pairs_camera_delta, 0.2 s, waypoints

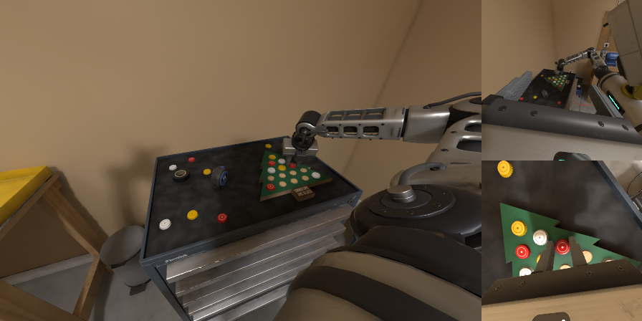R 207 8 640, 4 54 84, 99 6 -9, 28. L -282 -100 24, 78 -19 59, 55 65 -52, 110. Base. Head -42 34. Camera 401, 0 -83 -56

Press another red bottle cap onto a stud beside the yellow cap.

R: position x=+0 y=-2 z=-1 rotation rx=+0.0 ry=+0.0 rz=+0.0 grip=+15 | L: position x=+0 y=+0 z=+0 | base forward=+0 left=+0 turn_left=+0.0
